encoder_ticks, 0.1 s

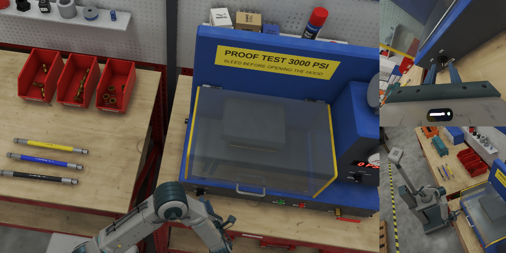R joints 51 49 -30 113 -91 -93 -110, 379 -374 77, 88 34 -33, 1 -71 -71, 30. Torso joints 562. Camera -91 -307 1418, 53 3 -85, 14 -99 5
2631,2604,1710,3329,1010,985,796,30,562

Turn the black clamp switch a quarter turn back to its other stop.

2609,2610,1727,3344,1041,1009,785,30,562
